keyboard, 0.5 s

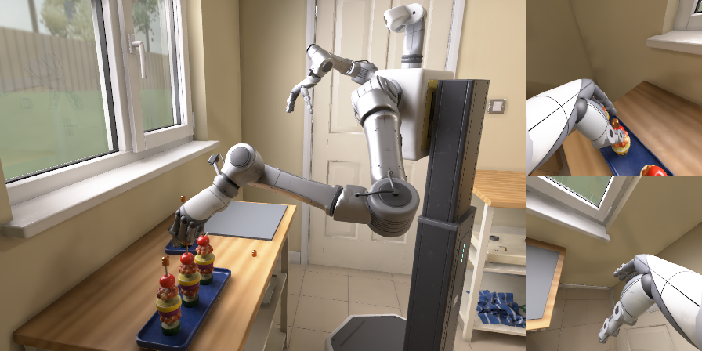R 164 107 1566, 0 100 0, -73 0 69, 104, tips 9 -10 133, 25 112 135, 7 113 135, -11 113 131. L -188 351 743, -34 91 25, 58 0 81, 20, tips 14 -25 134, 16 -76 135, 7 -47 77, -10 -43 70. Base. Camera 536, 0 26 97, 100 1 0

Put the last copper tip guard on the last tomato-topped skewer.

L> a2 r44 w21 e4 middle 0 2 3
